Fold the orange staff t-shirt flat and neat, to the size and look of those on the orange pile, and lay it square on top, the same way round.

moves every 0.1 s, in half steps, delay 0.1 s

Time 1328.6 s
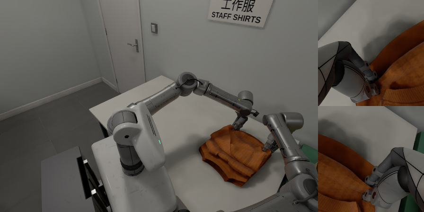C539 R645684379460588475574547547003t516536635i525554636m505555635r489554633e609630298 L618686417462588472429453448002t516465635i526447635m506445636r488447632e531605423

R503486504t506544478 L503486504500498502500t506454477
R505488505t506545478m499487493 L505488503t506454477
R507488505t506545478i493476487m496487493 L507490505500500500500t506454478
R507490505t506545478 L507492505t506454477
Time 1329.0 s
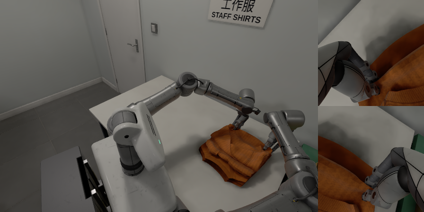C539 R646682380461588475575547547003t516536635i525554636m509555636r489554633e608628299 L619683418462588472430452447002t516464635i526447635m510445636r488448632e532605422

R507492505t506545478m498486493 L507492507t506454477
R507494505t506545478 L507494505t506454477
R507496505t506545478 L505496505t506454477
Rt506545478 L503498504t506454477
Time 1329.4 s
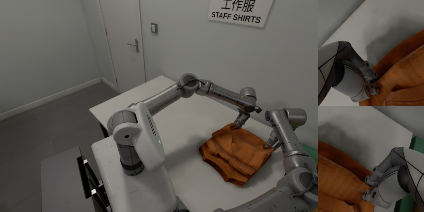C539 R648680381460588475575547547002t516536635i526554636m510555636r489555633e607628302 L621682419462588472429453448002t516464635i526447635m510445636r488448632e533606421

Rt506546477 Lt506454477
Rt506545477 Lt506454477
Rt506545477 Lt506454477
Rt506545477 Lt506454477
Rt506545477 Lt506454477
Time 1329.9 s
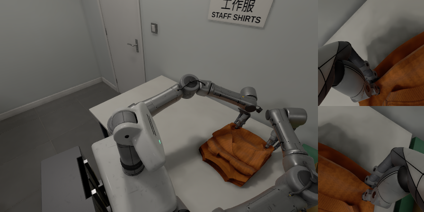C539 R648680382461588475575547547002t516536635i526554636m509555636r489555633e607627303 L622682420462588472429453447002t516464635i526447635m509445637r488448632e534607420

Rt506545477 Lt506454477
Rt506545477 Lt506454477
Rt506545477 Lt506454477
Rt506545477 Lt506454477
Rt506545477 Lt506454477
Rt506545477 Lt506454477
Rt506545477 Lt506454477
Rt506545477 Lt506454477
Rt506545477 Lt506454477
Rt506545477 Lt506454477
Rt506545477 Lt506454477
Rt506545477 Lt506454477
Rt506545477 Lt506454477
Rt506545477 Lt506454477
Rt506545477 Lt506454477
Rt506545477 Lt506454477
Rt506545477 Lt506454477
Rt506545477 Lt506454477
Rt506545477 Lt506454477
Rt506545477 Lt506454477
Rt506545477 Lt506454477
Rt506545477 Lt506454477
Rt506545477 Lt506454477
Rt506545477 Lt506454477
Rt506545477 Lt506454477
Rt506545477 Lt506454477
Rt506545477 Lt506454477
Rt506545477 Lt506454477
Rt506545477 Lt506454477
Rt506545477 Lt506454477
Rt506545477 Lt506454477
Rt506545477 Lt506454477
Rt506545477 Lt506454477
Rt506545477 Lt506454477
Rt506545477 Lt506454477
Rt506545477 Lt506454477
Rt506545477 Lt506454477
Rt506545477 Lt506454477
Rt506545477 Lt506454477
Rt506545477 Lt506454477
Rt506545477 Lt506454477
R500498502t506545477 L498498502t506454477
R503498504t506545477 L503496504502500498500t506454477
R505498505502500498500t506545477 L505498505t506454478
R507498505t506545477 L507498507502500498500t506454478
R507498507502500498500t506545477 L507498507502500498500t506454477
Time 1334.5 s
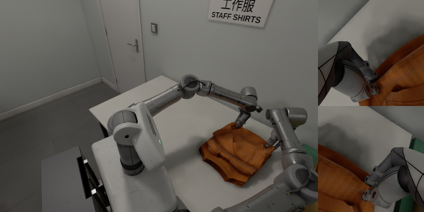C539 R649680383461589475575546547002t516536635i526554636m509555636r489555633e606627305 L623682421463589473429454447002t516464635i526447635m509445637r488448632e534607420

R507498507502500498500t506545477 L507498507501500496500t506454477m496516492
R507500507504500497500t506545477 L505498507501500496500t506454477
R507500505t506545477 L505498505t506454477
R505500503502500498500t506545477 L505500505502500498500t506454477m499517491
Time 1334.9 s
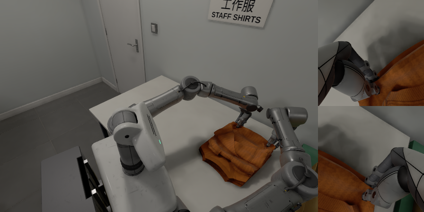C539 R652681384462589476576545548002t516536635i526554636m509555636r489555633e605627307 L625682422464589473428455447002t516463635i526446636m506444637r488448631e535609419

R503502504t506545477 L503502504t506454477
R503504504502500498500t506545477 L503502504502500498500t506454477
R503504504t506545477 L503502504502500498500t506454477
R502504502502500498500t506545477 L500504502t506454477
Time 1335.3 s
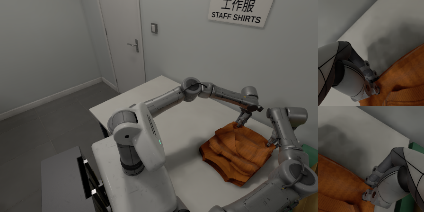C539 R653681386463590477576543548002t516536635i526554636m509555636r489555633e604628309 L626683424465590474428456446002t516463635i526446636m509445637r488448631e536610418

R500504500t506545477 L500504500502500498500t506454477
R498504500t506545477 L498504500t506454477
R498502500t506545477 L498504500t506454477
Rt506545477 Lt506454477
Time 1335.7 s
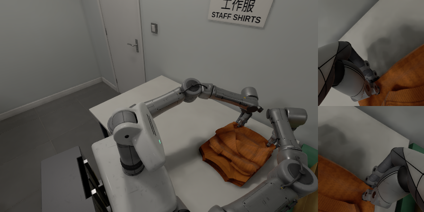C539 R654683386464590478577543548002t516536635i526554636m509555636r489555633e604628310 L627684424466591475427458446002t516463635i526446636m509445637r488448631e537611417

Rt506545477 Lt506454477
R497498496t506545477 Lt506454477
Rt506545477 Lt506454477
Rt506545477 Lt506454477
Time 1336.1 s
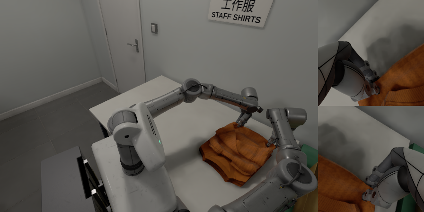C539 R654683387464591478577543548002t516536635i526554636m509555636r489555633e604628310 L627684424466591475427458446002t516463635i526446636m509445637r488448631e537611417

Rt506545477 Lt506454477
Rt506545477 Lt506454477
R495498497t506545477 Lt506454477
Rt506545477 Lt506454477
Rt506545477 Lt506454477
Rt506545477 Lt506454477
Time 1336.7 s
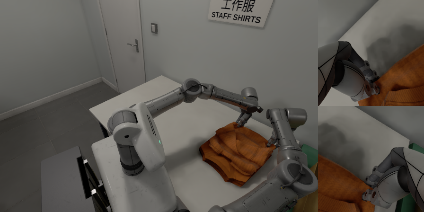C539 R654683386464590478577543548002t516536635i526554636m509555636r489555633e604628310 L627684424466591475427458446002t516463635i526446636m509445637r488448631e537611417

Rt506545477 Lt506454477
Rt506545477 Lt506454477
Rt506545478 Lt506454477
Rt505539483i494481491m496490494r500500499 Lt505460482i494519491m497512493r500498500
Rt501517493i499501499m498503497r500512500 L498498500t501482492i498501498m498497496r500491500
R498498498t498493499i500518500m499517499r500521499 L498496500t499506498i500483501m498483499r500479501
Rt498485500i499523501m500522501r500521499 L498496500t498515499i501477500m499480500r500476501
R498496500500498498500t497481500i499519498m499518500 L498496500t497520500i499478499m498482499r500484500
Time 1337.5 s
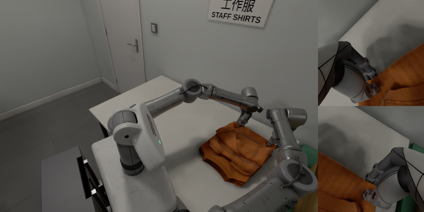C539 R654683386464591478577543548013t516536634i526564636m508566635r488570633e604628310 L628684424466591475427458446011t516463633i526437636m507434636r488434632e537612417

R498494500t498488500i499512499r500506499 L498496500m499489499r500491499
R498494498t500497499i499504499m499503499 L498494498t499504500i499496499m500496499
R500494498t500501500 L498494498i500501500
Rm500499500 L500494498t500498500m500501500
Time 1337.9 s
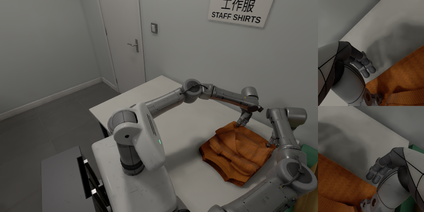C539 R655682387465591477576542549042t514521634i525580635m506580635r488579631e604628310 L628683425466591475427458446043t514480634i525419635m506420635r488421631e537612417

R498496498 L498496500502502500500
R498496498 L498496500t500499500
R498494498
R498494500 L498496498
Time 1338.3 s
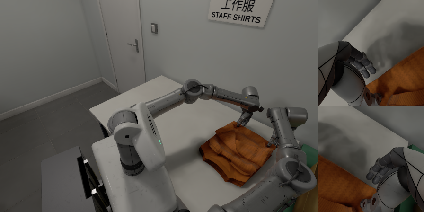C539 R655682387465591477576542549041t514522634i524579635m506579635r488579631e603628311 L629683425466591476427458446041t514478634i525421636m506421635r488421631e538612416

hold
L496496499
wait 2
L496498499
hold
R497492496 L496494499
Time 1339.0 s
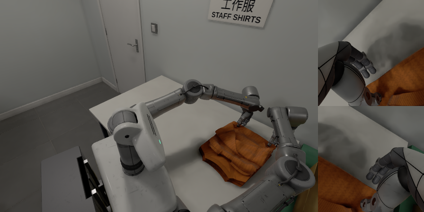C539 R655682387465591477576542549041t514522634i524579635m506579635r488579631e603628312 L629683425466591476427458446040t514478634i525421636m506421635r488421631e538612415

R497484496 L496486499
R497476496 L498478498500500498500e508496486
R497474496502500498500 L498472498
R497470496 L496468499
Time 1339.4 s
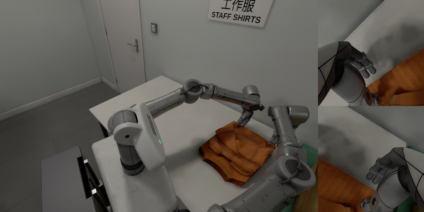C539 R656679387465591477576542549041t514522634i524579635m506579635r488579631e603626312 L629681425466591475427458446040t514478634i525421636m506421635r488421631e538611415

R497468496 L496468499
R497464496 L496464499
R495460497502502500500 L496460499500500498500
R488454490502502498500 L487454494502500498500
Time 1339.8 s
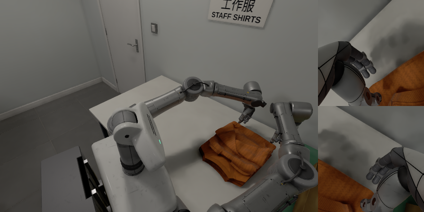C539 R656673387466591478577541549041t514522634i524579635m506579635r488579631e603623312 L629674425467591475426459446040t514478634i525421636m506421635r488421631e538607415

R479450481502502498500e512478465 L476448488502502498500
R466448469502502498500e521476446 L460440480502502498500
R452446459504502497500 L447440473501504496500e457434534
R446454455 L442448469
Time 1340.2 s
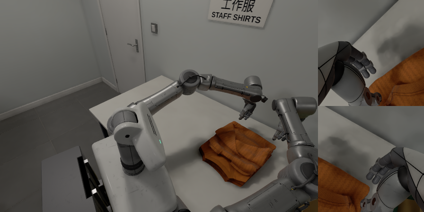C539 R653664384467592480578539549041t514522634i524579635m506579635r488579631e607618303 L625664423468592477425460447040t514478634i525421636m506421635r488421631e532598420

R448464454502500498500 L442462469502504498500
R450476458 L446474471
R451484460500500500500 L447482473500504498500
R449486462 L447484473
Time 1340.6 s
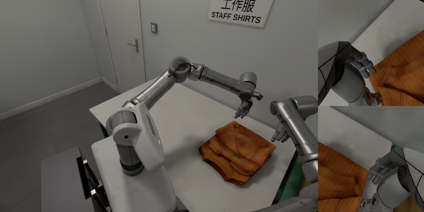C539 R643656375470593481580536549041t514522634i524579635m506579635r488579631e611616287 L614656417470593479423463448040t514478634i525421636m506421635r488421631e521586426

R449486462500500500500 L447486473500502500500e468472514
R449488462 L449488472500502500500
R451490464500500500500 L451488472
R452492466 L453492474500502500500
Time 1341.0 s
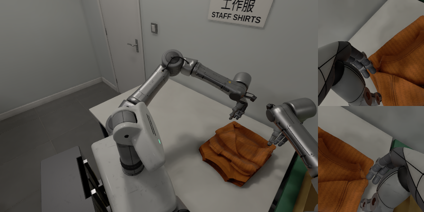C539 R633654367471594482580535549041t514522634i524579635m506579635r488579631e613615276 L604654411470593480422464449040t514478634i525421636m506421635r488421631e512579430

R454494467e501494467 L455492475500504500500
R456494471500500500500 L458494479
R461494472 L460496478500502500500
R463496474 L464496482
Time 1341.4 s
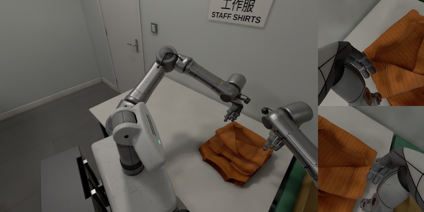C539 R624652360471594482580534549041t514522634i524579635m506579635r488579631e613614269 L595653406470594481421465450040t514478634i525421636m506421635r488421631e506575433

R466498477 L469498483502502498500e486490502
R477498484 L478498488e492492499
R488498492500500500500
L496498499
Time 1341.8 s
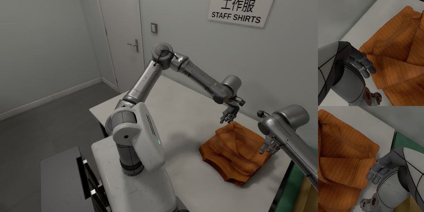C539 R617652356471594482580534549041t514522634i524579635m506579635r488579631e613614264 L589652403471594482420466451040t514478634i525421636m506421635r488421631e502572434

hold
hold
hold
hold
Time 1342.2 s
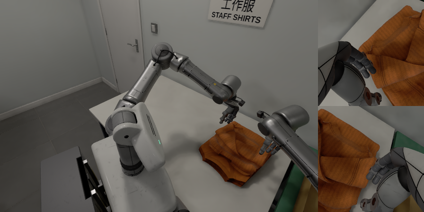C539 R617652355471594482580534549041t514522634i524579635m506579635r488579631e613614263 L588652403471594482420466451040t514478634i525421636m506421635r488421631e502572434

R498498502
R498498502
hold
hold
R489500496504500497500t500498500i500502500m500503500r500503500 L491502493502500498500t500502500i500498500m500497500r500497500
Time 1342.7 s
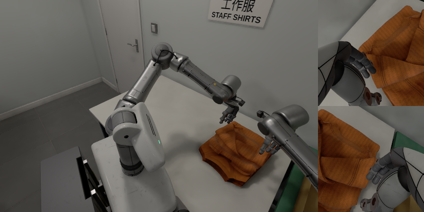C539 R617652356471594482580534549041t514522634i524579635m506579635r488579631e613614264 L589652403471594482420466451040t514478634i525421636m506421635r488421631e502572434

R481504493505500493500t499494500i500506500m500506500r500506500 L482506487505498493500t499506500i500494500m500494500r500494500
R474510490507498491500t499491500i500509500m500509500r500509500 L474510480507498491500t498509500i500491500m500491500r500491500
R472512491506498489500t498490500i500510500m500510500r500510500 L474512478506498489500t498511500i500490500m500490500r500490500
R470514491508498488500 L474516476508498488500i500493500
